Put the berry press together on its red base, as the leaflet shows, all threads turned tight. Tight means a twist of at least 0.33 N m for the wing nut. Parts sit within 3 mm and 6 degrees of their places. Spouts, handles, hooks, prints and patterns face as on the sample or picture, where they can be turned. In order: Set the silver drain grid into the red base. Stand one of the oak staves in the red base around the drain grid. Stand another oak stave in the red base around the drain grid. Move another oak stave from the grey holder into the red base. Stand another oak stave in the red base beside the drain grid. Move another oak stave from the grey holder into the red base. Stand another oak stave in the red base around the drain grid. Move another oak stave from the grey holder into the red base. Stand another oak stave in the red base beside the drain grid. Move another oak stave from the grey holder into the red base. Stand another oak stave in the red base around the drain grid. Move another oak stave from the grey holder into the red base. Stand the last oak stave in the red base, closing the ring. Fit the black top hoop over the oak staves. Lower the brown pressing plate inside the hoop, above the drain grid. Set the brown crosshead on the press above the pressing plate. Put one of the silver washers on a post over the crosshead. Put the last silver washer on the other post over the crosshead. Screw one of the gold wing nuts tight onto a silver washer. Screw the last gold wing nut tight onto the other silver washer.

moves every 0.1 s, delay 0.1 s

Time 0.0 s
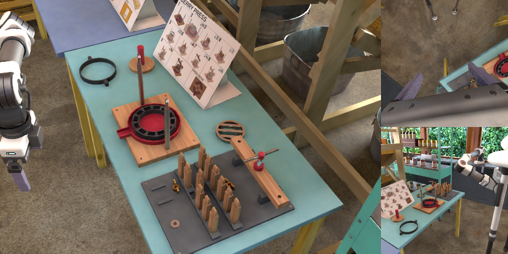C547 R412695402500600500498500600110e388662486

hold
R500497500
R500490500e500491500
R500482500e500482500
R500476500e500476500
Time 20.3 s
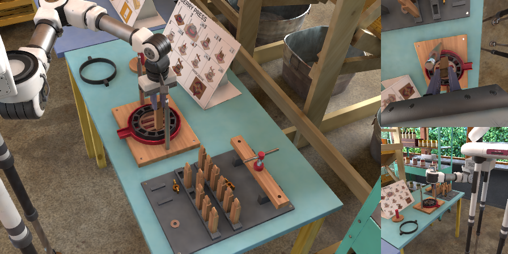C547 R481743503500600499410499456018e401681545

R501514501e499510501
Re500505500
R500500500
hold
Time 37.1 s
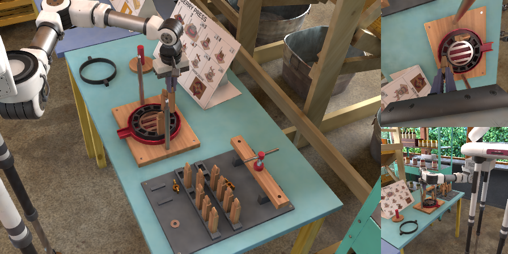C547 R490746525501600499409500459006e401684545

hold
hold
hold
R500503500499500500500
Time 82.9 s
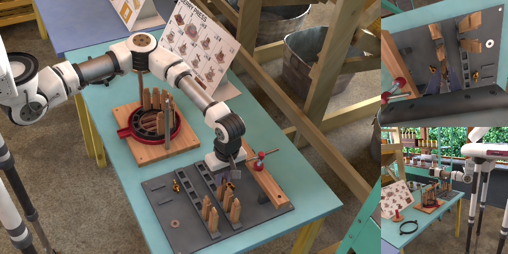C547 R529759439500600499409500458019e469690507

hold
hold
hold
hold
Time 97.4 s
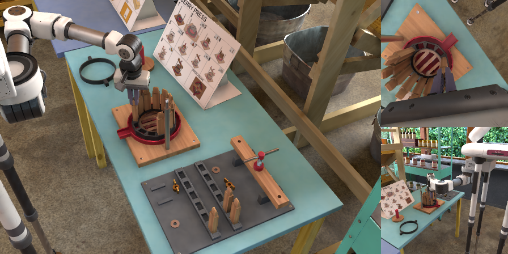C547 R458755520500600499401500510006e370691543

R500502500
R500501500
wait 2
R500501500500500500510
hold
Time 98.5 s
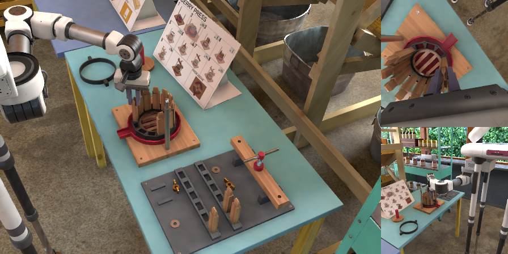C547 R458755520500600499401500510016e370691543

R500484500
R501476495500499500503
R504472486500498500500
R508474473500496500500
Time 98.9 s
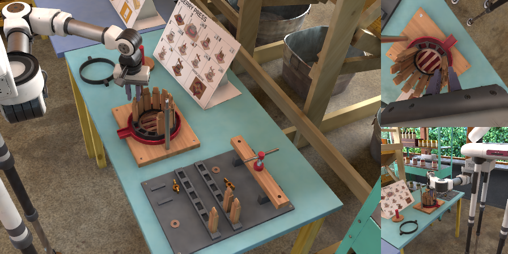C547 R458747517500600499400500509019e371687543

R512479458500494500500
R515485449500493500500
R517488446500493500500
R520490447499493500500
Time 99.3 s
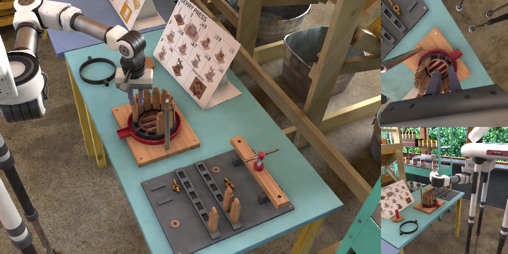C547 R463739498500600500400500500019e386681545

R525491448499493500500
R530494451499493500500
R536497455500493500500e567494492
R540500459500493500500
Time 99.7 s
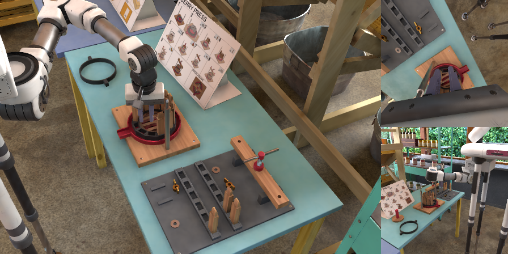C547 R475736477500600500401499490019e412676543

R543503462500493500500
R545504465500493500500
R547505466499493499500
R548505466499493499500
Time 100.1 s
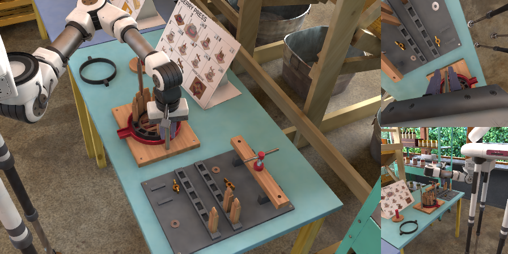C547 R493738461499600500402499480019e437675533

R547505466500493499500
R547505466500493499500
R547505467500493499500
R547505467500493500500
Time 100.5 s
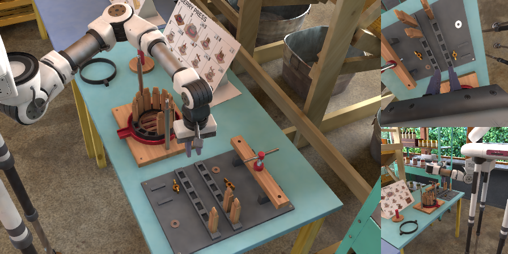C547 R512740447499600499405499470019e457676519

R547505467500493500500
R545508468500493499500
R541513472500493499500
R531518479500495499500
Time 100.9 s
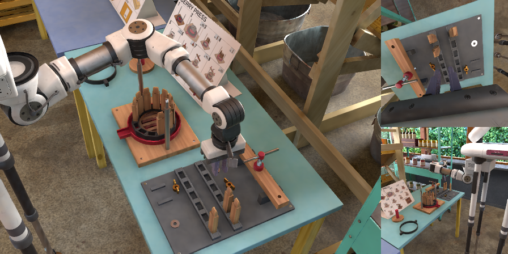C547 R530743432499600499408499460019e471679502

R516521490
R505518499
R501509502
hold
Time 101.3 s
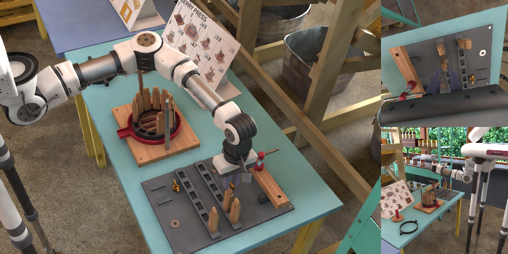C547 R534750430500600499409499458019e474683497

hold
R501506500
R501513500
R501517500
R500517500
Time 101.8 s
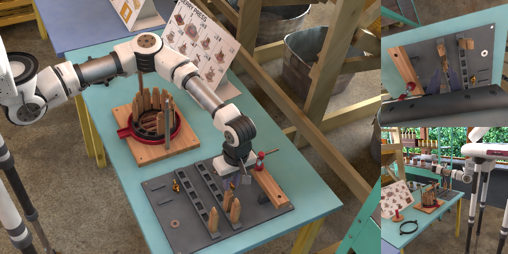C547 R534753430500600499409500458019e474685497

R500515500
R500513500
R500507499
hold
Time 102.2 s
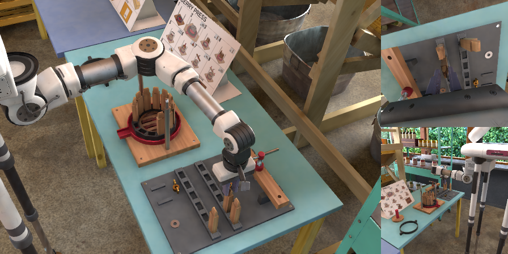C547 R534759430500600499409500458019e474688497

hold
R500500500500500500481
hold
hold
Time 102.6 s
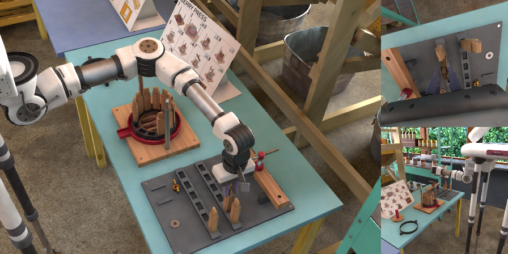C547 R534759430500600499409500458018e474688497

hold
hold
hold
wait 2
R500490500
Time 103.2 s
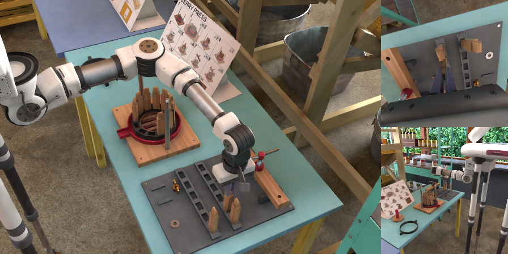C547 R534759430500600499409500458006e474688497

R499479502
R492471507
R482471515
R470478525
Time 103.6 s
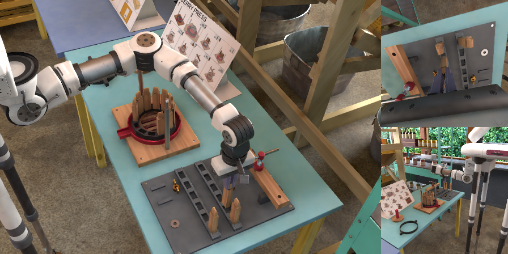C547 R531749432500600499409500458006e471682501

R460485533
R455489537
R455489537e460494541
R455490537
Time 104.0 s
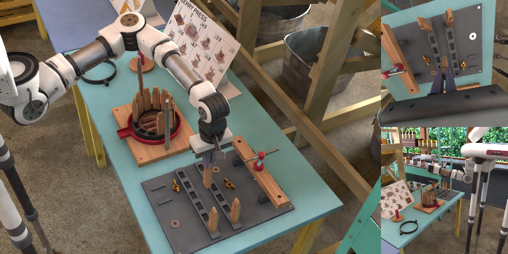C547 R514744447501600499409500458006e457677518

R455490537
R454490537
R454489537
R455490537
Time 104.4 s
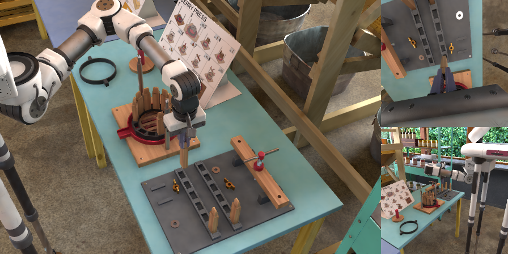C547 R496739463500600500409500458006e437674533

R455490538
R456492539
R458494541
R461498543
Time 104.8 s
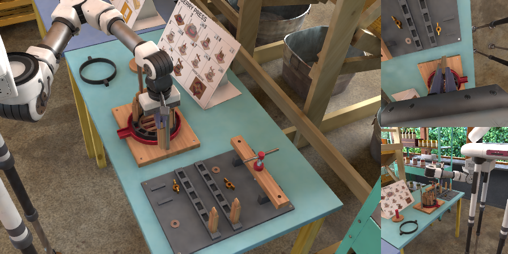C547 R478736480500600500409500458006e412673542

R464502546
R467506549500501500500
R470510549
R474516546
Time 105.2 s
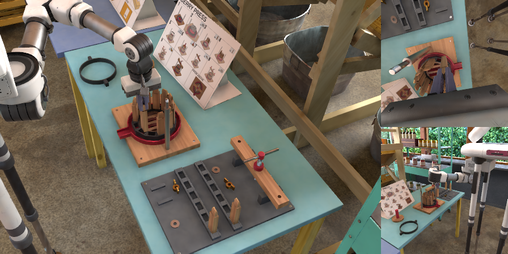C547 R465738500501600499409500459006e385677544

R478520540
R486523525
R495521510e492515500
R500514502e501509501
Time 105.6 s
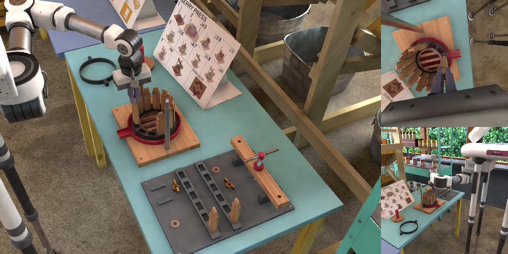C547 R459747511500600499409500459006e374683543

Re500505501
hold
hold
R500503500
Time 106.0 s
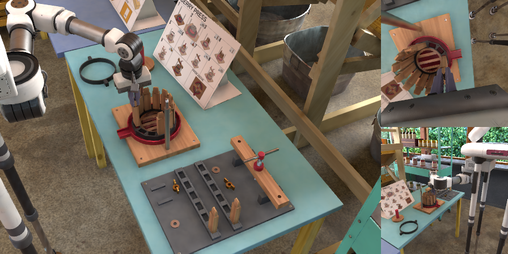C547 R459748511500600499409500459006e374684543

R500506499
R500509499
R500510500
R500512500
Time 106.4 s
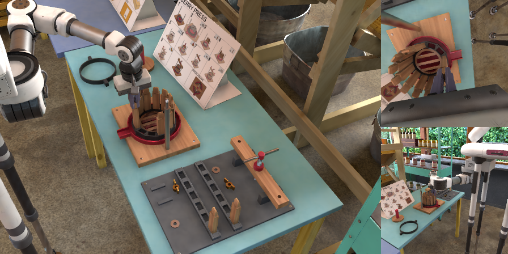C547 R459751511500600499409500459006e374686544

R500515500
R500517500
R500516500
R500512500
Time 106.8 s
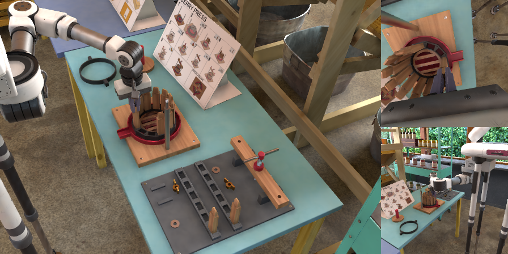C547 R459755511501600500409500459006e375687544

R500511500
R500507500
R500502500
R500501500
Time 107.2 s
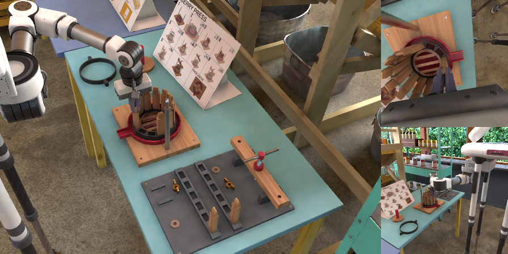C547 R459755511500600500409500459006e375687544

hold
hold
R500501500500500500510
hold
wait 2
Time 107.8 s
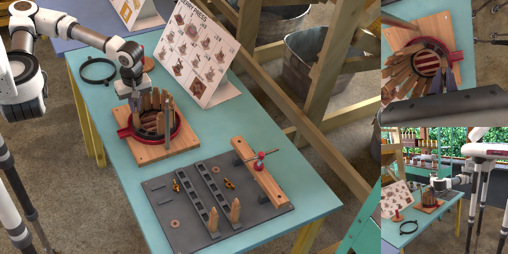C547 R459755511500600500409500459016e375687544

R500494500
R500485500
R501476496500500500503
R504471488
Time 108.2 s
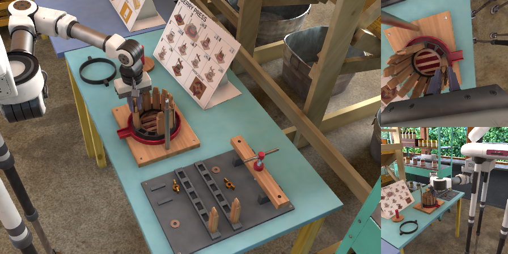C547 R459751511500600500409500459019e375685544

R509473475
R515480461
R519485452
R521487449
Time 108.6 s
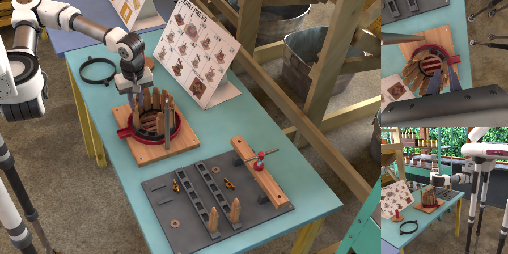C547 R463741499500600500409500459019e388678545

R522489449
R524492450
R528494451
R531497452
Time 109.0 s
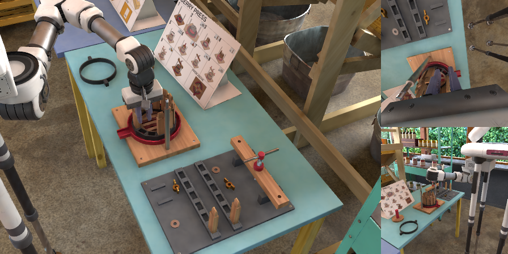C547 R472737478500600500409500459019e413673542

R533501454
R534503456
R536504457
R536505457
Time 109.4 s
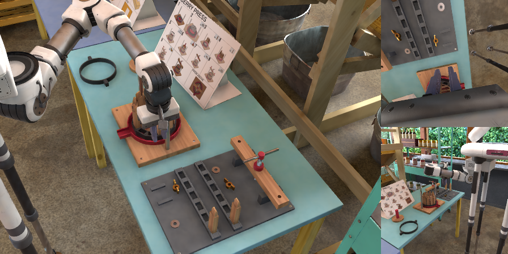C547 R485737458500600500409500459019e438672532

R536505457
R536505457
R537505457
R537505457
